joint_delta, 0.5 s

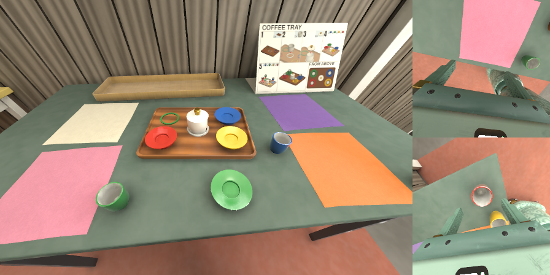R joints 133 94 -88 71 -159 147 -165, 391 -694 96, -1 0 -100, -99 16 1, 87. L joints 40 133 -6 121 164 -99 49, 397 398 182, 0 0 -100, 0 -100 0, 110. Torso joints 106. Base. Head -6 46. Camera 266 -8 353, 69 -7 -72, -10 -100 0

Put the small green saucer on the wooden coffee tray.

R487505505487516473511500 L503498498499500500499500 E500500
